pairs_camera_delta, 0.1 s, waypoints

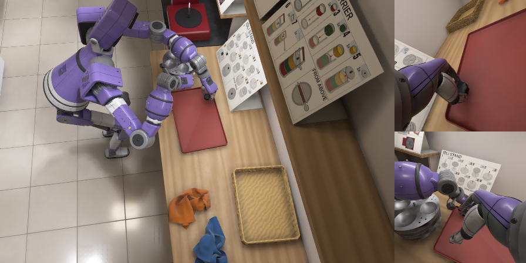R -74 -250 1627, -18 4 98, 96 -21 18, 52, tips 14 1 125, 15 92 126, 6 44 74, -10 40 66. L 57 -198 1792, -7 44 90, -73 -63 25, 15, tips 15 -25 124, 15 -67 125, 6 -44 70, -10 -40 62. Base. Camera 1551, 7 -43 -90

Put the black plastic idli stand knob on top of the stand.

R: position x=+0 y=+0 z=+0 grip=-1 thumb thumb_x=+0 thumb_y=+1 thumb_z=+0 index index_x=+0 index_y=+0 index_z=+0 middle middle_x=+0 middle_y=+0 middle_z=+0 ring ring_x=+0 ring_y=+0 ring_z=+0 | L: position x=+1 y=-5 z=-11 rotation rx=-0.1 ry=+0.1 rz=+0.2 grip=-15 thumb thumb_x=+2 thumb_y=-16 thumb_z=-4 index index_x=+2 index_y=+15 index_z=-4 middle middle_x=+0 middle_y=+0 middle_z=-2 ring ring_x=+0 ring_y=+0 ring_z=-1
